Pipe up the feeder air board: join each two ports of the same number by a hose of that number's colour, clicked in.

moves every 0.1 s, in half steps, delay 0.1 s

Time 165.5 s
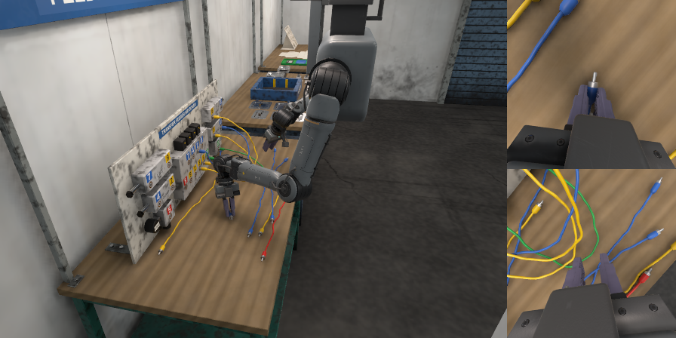C529 R509679617470587540580500560026e574632669 L469711526510593464404500473014e529650483

R466510458498508498500 L512480415
R466510458498508498500 L515484411498502498500e543496445
R466510457498510498500 L516486408498504498500
R467512456498512498500 L517488410500506500500
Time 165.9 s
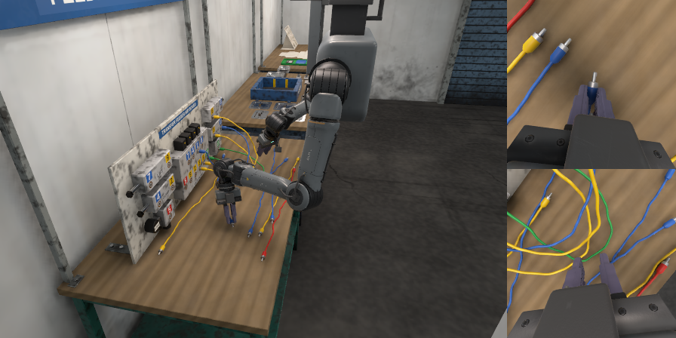C529 R500682606474588540584500554026e566639658 L472706505510593464403500474014e538649470

R466512457496514499500 L516488408500506500500
R466512457496514499500 L516490408498506500500
R466512457496514499500 L517492410498506500500
R466512457496512499500 L518492410498506500500
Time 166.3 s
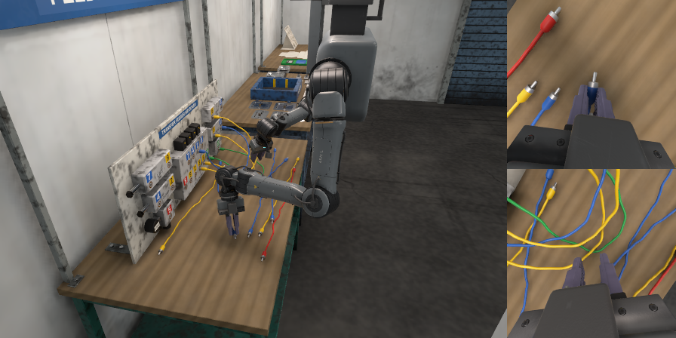C529 R494684598479589540589500546026e558644647 L475704487508593463402500478014e549646460

R466512458496512499500 L521492411498506500500
R466512458496514499500 L521494411500506498500
R466512458498514498500 L521494411500504498500
R466514457498512498500 L521494411498504500500
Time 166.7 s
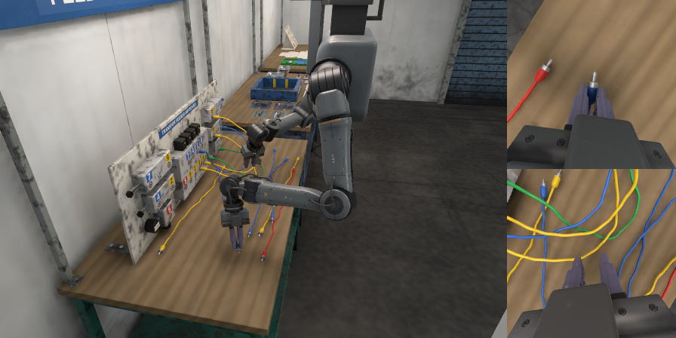C529 R485688588485590540594500535026e551646635 L480702465507593463401501483014e561644455

R466514457496512499500 L524494408498506500500
R467514456496512499500 L525496410498506500500
R468516458496512499500 L525496412498506500500
R466516458496514499500 L525496412498506500500
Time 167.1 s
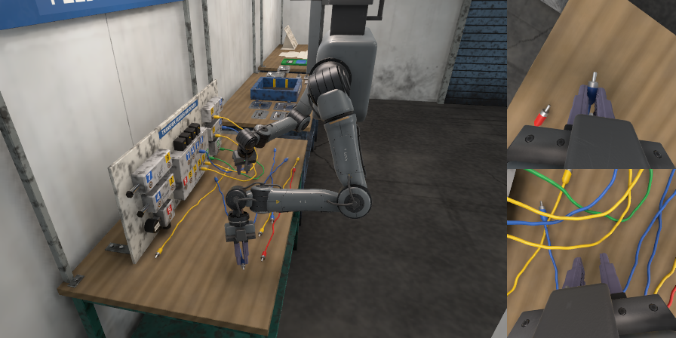C529 R478691578490592539596500526026e544646624 L485701445505592462401500487014e572642457

R466518458496512501500 L527496412
R466520458498508500500 L528496414
R469522462498506498500 L526496416
R474522467498504500500 L524496425
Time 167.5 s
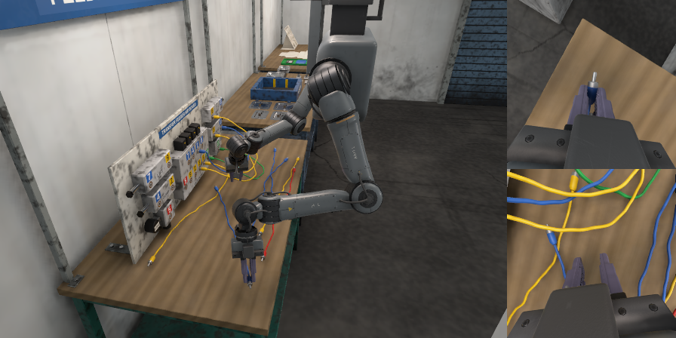C529 R471695570493592538598500520026e538644612 L491701428504592461401500489014e577644465

R481522478 L522498442
R489520488500502500500 L517500459
L507500478500502500500
R500502498
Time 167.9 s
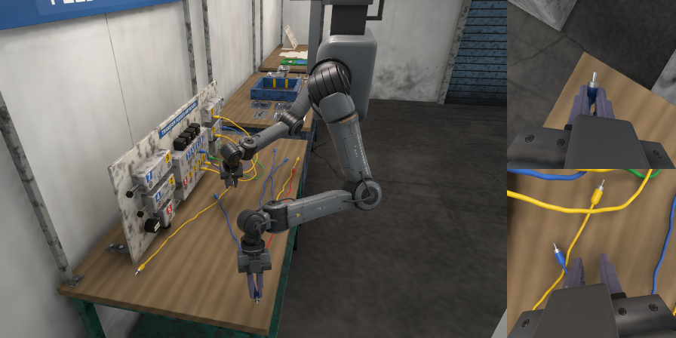C529 R468699566494593537598500517026e536642608 L495700416504592461401500489014e577645469

hold
hold
hold
hold
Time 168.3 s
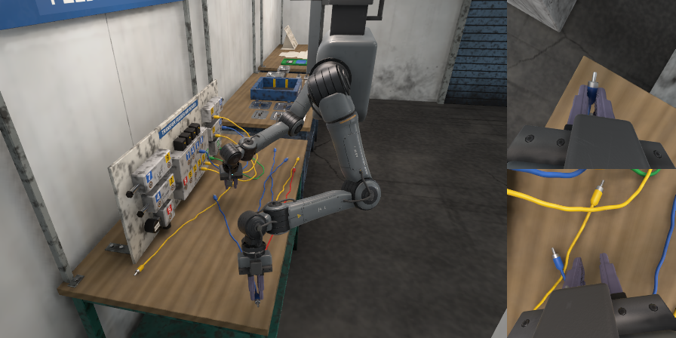C529 R468699566494593537598500517026e536642608 L495700416504592461401500489014e577645469

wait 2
Re507504496
R498502500500500500497
R488502501498498500500
R474504504500496500500
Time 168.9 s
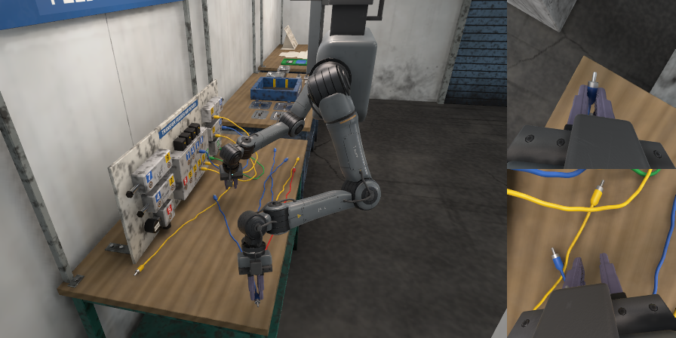C529 R467700566494593537598500518026e536642607 L495700416504592461401500489014e577645469

R462506506500490500500 L500500500
R456510506500484500500
R450516507500480500500
R446520508498480500500
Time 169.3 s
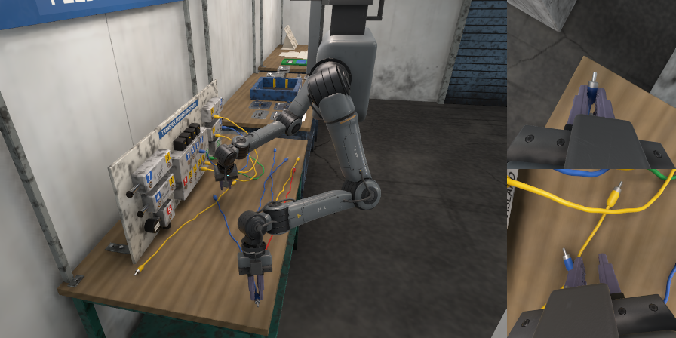C529 R458702567490593536596499529023e531639605 L495700416504592461401500489014e577645469

R450526507498486502500
R458532505500490502500
R472534502
R484534502e478480484
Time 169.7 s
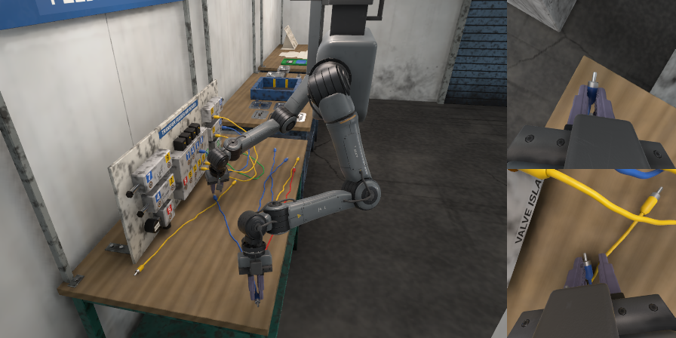C529 R449708569486593535593500536023e526635602 L495700416504592461401500489014e577645469

R494528501e485486489
R496518501
R502510498
R503504493
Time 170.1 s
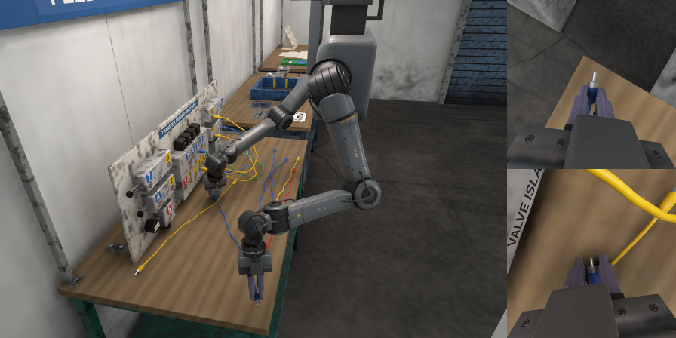C529 R447713569486593535593500536023e523632600 L495700416504592461401500489014e577645469

R505504487
R510502479
R511502475
R509502477
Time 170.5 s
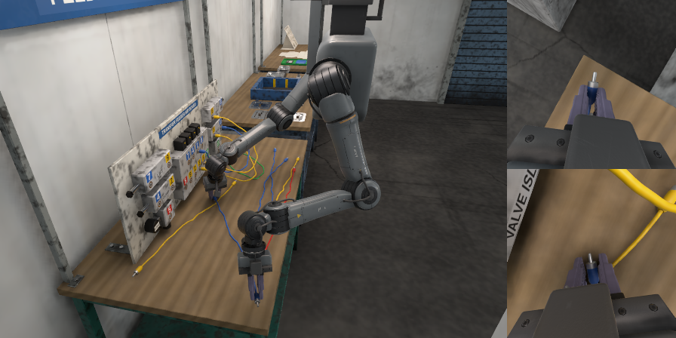C529 R448713566486593535593500536023e524632598 L495700416504592461401500489014e577645469

R507504484
R506504488
hold
hold
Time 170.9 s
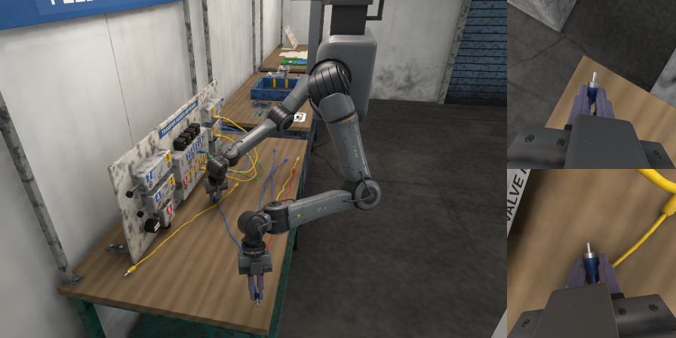C529 R449713563486592535593500536023e524632596 L495700417504592461401500489014e577645469

R504504499498500500477
hold
hold
hold
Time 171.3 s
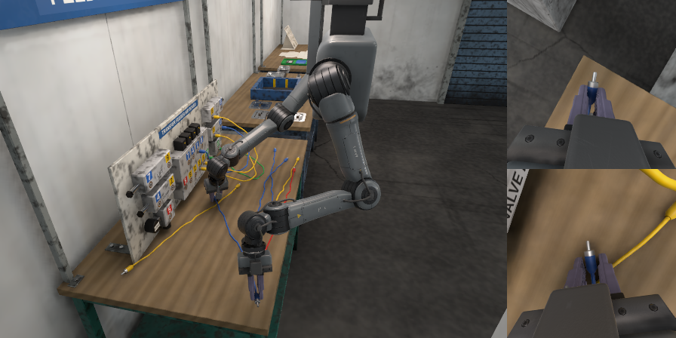C529 R449713563486593535593500537023e524632597 L495700417504592461401500489014e577645469

hold
hold
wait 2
R502498500 L500496500
R502486500e497484497 L500484500e502484498
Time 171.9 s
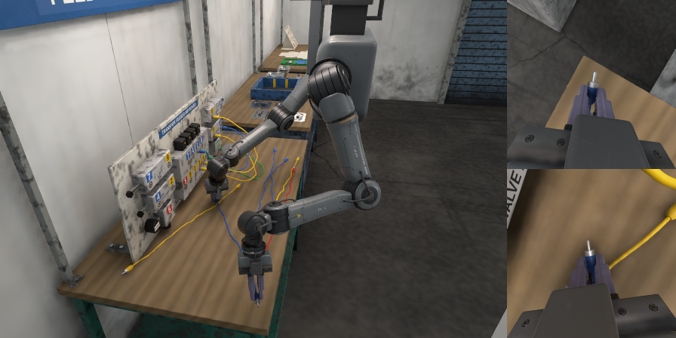C529 R450713563486593535593501536014e524632597 L495700416504592461401500489014e577645469

R500470500e497464497 L500468500e502466498
R498454500500500500500e500456498 L500456500e500456500
R500446500e500458502 L500448500e500456500
R500446502e501458504 L500448500e500456500
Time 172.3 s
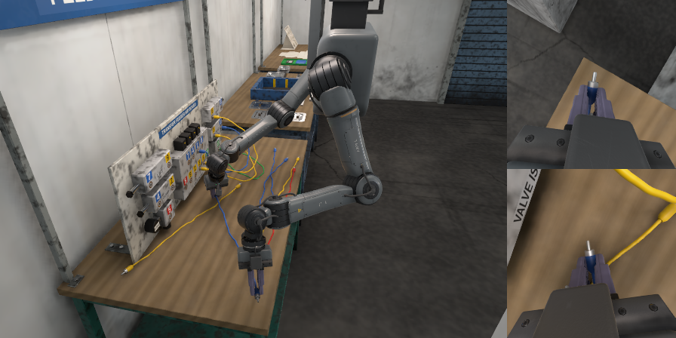C529 R450704563486593535593500536014e524624597 L495691417504592461401500489014e577637469

R500454500e500458500 L500454498e502456498
R500460500e499456496 L500458500e500458500
R500460500e500456498 L500458500e500458500
R500460500e500456498 L500460500e500458500
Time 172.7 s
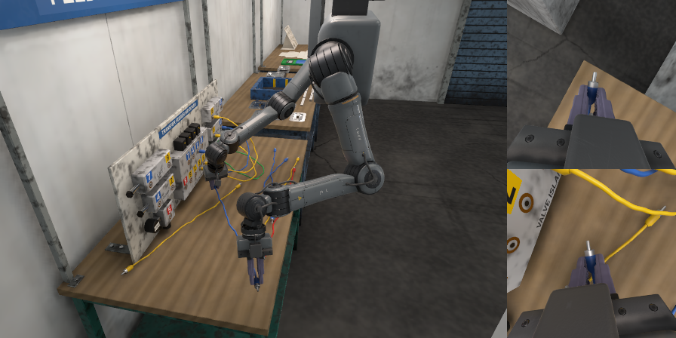C529 R450695563486593535593500536014e524614597 L495682416504592461401500489014e577627469

R500468500e496454493 L500470500e500458500
L500486500e500474498
Le502494498
hold
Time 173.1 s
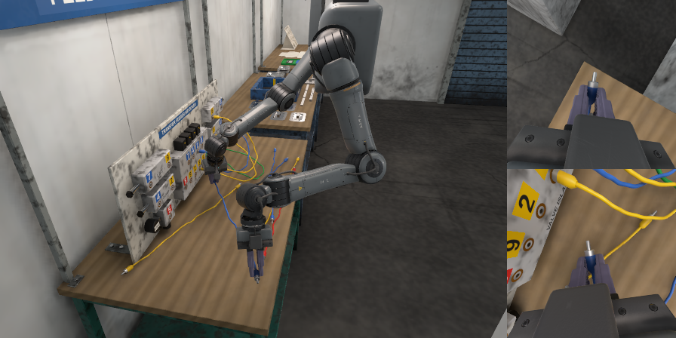C529 R450690563486593535593500536014e524608596 L495677417504592461401500489014e577621469

hold
hold
R500498500
hold
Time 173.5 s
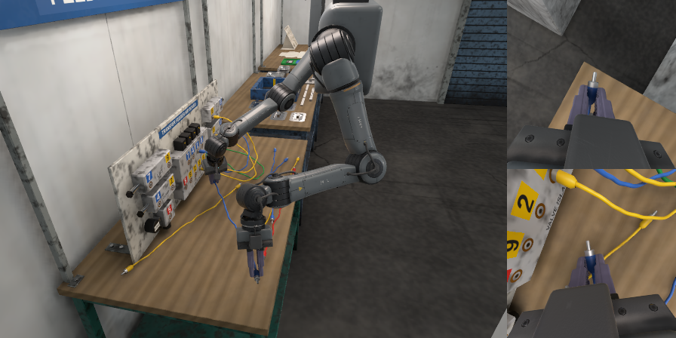C529 R450690563486593535593500536014e524609597 L495677416504592461401500489014e577622469

R506484499 L499492504
R516464496 L496480509
R529446502 L494470520500508500500
R537436510 L489464533500520500500
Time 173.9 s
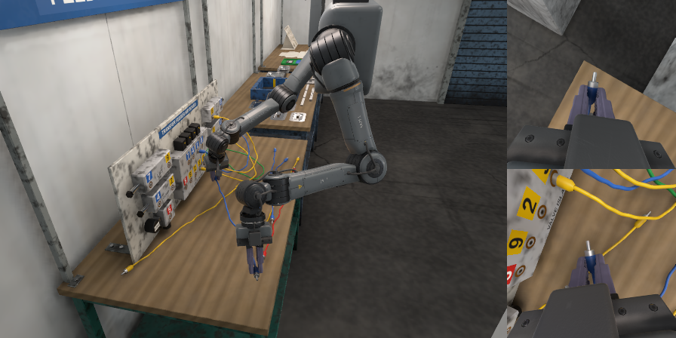C529 R453683562486593534593501536014e528613601 L494673419503592461400500492014e578621469

R541440517502498500500 L487468544500528498500
R535452521502496500500 L485474544500534498500
R532464522502494498500 L485480542500538500500
R530470522500492498500 L486484546502538500500
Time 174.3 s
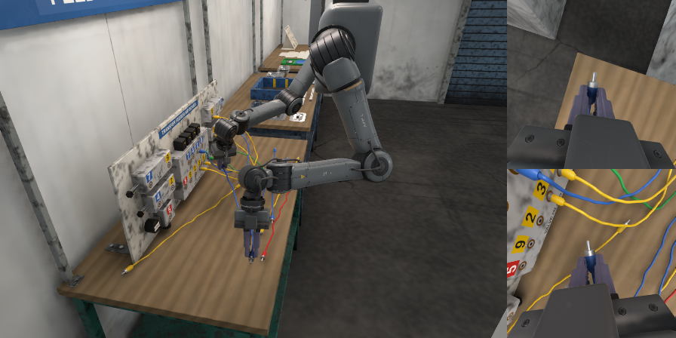C529 R462671567485593534592500540014e535618609 L491666429493592461402501520014e582620470

R530472526500492500500 L487484552502538500500e516502533
R532472532502490500500 L485484559500536500500e516498527
R533472538502488500500 L484486565500536500500e518494514
R534474540500488500500 L483486571502538500500e517494504
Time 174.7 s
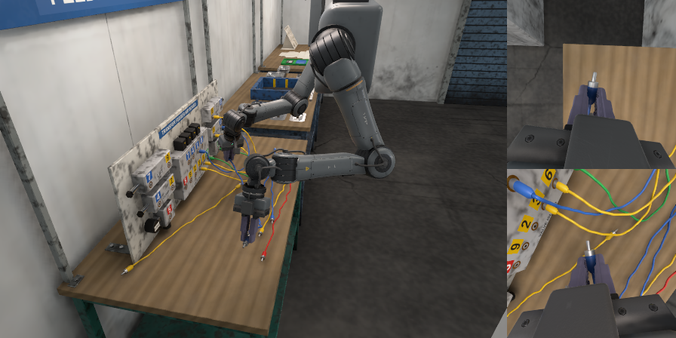C529 R468666573482593533589500547014e543622617 L488663441484592464410501544014e586619474

R535476547500486500500 L482486584502538500500e515492493
R535474554500486500500 L482486590500536500500e510488471
R535476556500486498500 L480488595500536500500e499488457
R536478560502486498500 L480490603502536500500e485490450
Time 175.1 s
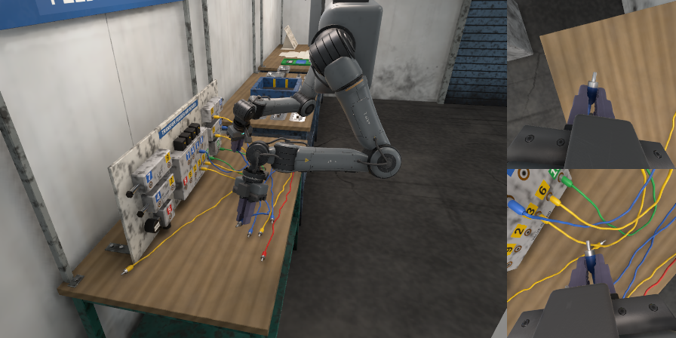C529 R476660584479593531583500556014e554626625 L484660460475592471426501567014e588617468

R533480564502486500500 L482492609502534500500e471492443
R529482565500488500500 L482494609502534500500
R527484566500488500500 L482494609502532500500
R525484566500488500500 L484494610502530500500
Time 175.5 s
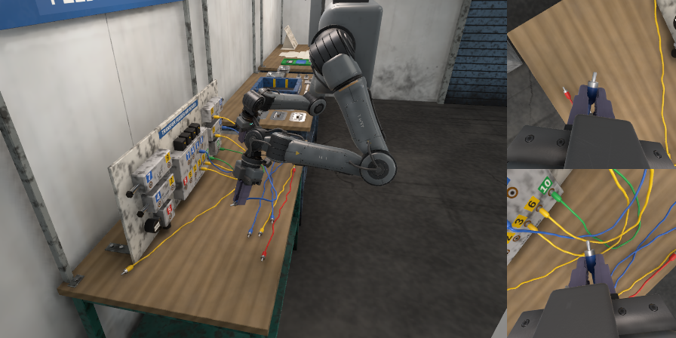C529 R483656599476593529577500564014e567627632 L480659484468592479445501584014e578615455

R523484567500488500500e558502513 L484496608500528500500
R521486565500490500500e557500506 L484498608500528500500
R519488565502490500500e554498504 L484498608502528500500
R517488568502490500500e551498499 L484498610502528500500
